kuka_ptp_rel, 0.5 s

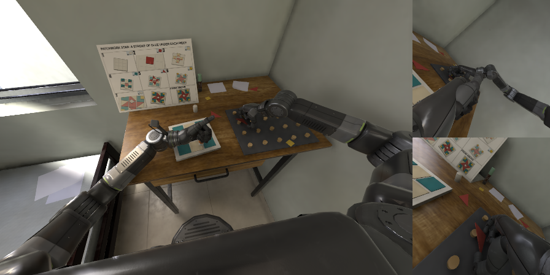R joints 56 64 -65 107 58 -51 33, 495 -278 986, 3 8 -100, 97 24 5, 29, tips 16 16 107, 16 77 108, 6 44 75, -10 40 66, -21 39 60. L joints 35 22 -52 92 133 -48 -1, 346 -97 1089, -70 -72 5, -71 69 -15, 0, tips 54 -100 78, 23 -47 56, 6 -37 54, -12 -35 50, -28 -38 62. Torso joints 388. Base. Head -10 52. Camera 65 -15 1473, 60 -11 -79, -17 -98 0

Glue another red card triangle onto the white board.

R: PTP_REL {A1 0.15, A2 -0.05, A3 0.06, A4 0.01, A5 0.11, A6 -0.21, A7 -0.04}
R: GRIP(19.3)
R: SET_thumb({thumb_x 0.7, thumb_y 4.0, thumb_z 0.0})
R: SET_index({index_x 0.3, index_y -7.6, index_z 0.0})
L: PTP_REL {A1 0.16, A2 0.85, A3 1.49, A4 -1.58, A5 1.13, A6 -2.59, A7 -0.67}
